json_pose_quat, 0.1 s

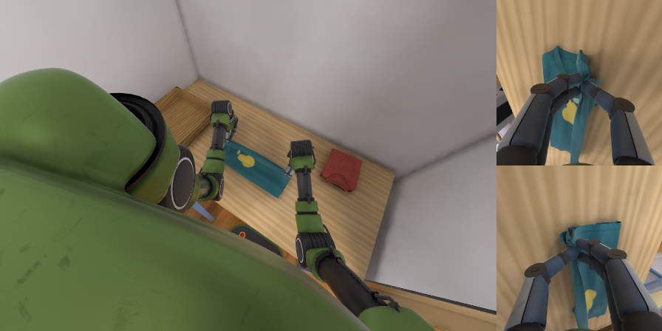R 492 56 78, -27 0 -96, -96 1 27, 0, tips 0 -10 145, 12 3 146, -12 3 147. L 494 435 78, -27 0 -96, 96 -1 -27, 0, tips 0 11 145, 12 -4 146, -12 -4 146. Base. Camera 87 36 857, 38 25 -89, 55 -84 0
{"right": {"position": [0.492, 0.056, 0.078], "rotation": [0.098, 0.699, -0.702, -0.096], "gripper": 0.000, "thumb": [0.000, -0.010, 0.145], "index": [0.012, 0.003, 0.146], "middle": [-0.012, 0.003, 0.147]}, "left": {"position": [0.494, 0.435, 0.078], "rotation": [0.096, -0.703, -0.698, 0.098], "gripper": 0.000, "thumb": [0.000, 0.011, 0.145], "index": [0.012, -0.004, 0.146], "middle": [-0.012, -0.004, 0.146]}, "base": [0.000, 0.000, 0.000]}

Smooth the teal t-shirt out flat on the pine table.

{"right": {"position": [0.507, 0.055, 0.064], "rotation": [0.105, 0.694, -0.704, -0.107], "thumb": [0.000, 0.012, 0.133], "index": [0.012, -0.014, 0.137], "middle": [-0.012, -0.015, 0.137]}, "left": {"position": [0.509, 0.435, 0.064], "rotation": [0.106, -0.701, -0.697, 0.106], "thumb": [0.000, -0.012, 0.133], "index": [0.012, 0.014, 0.137], "middle": [-0.012, 0.013, 0.137]}}
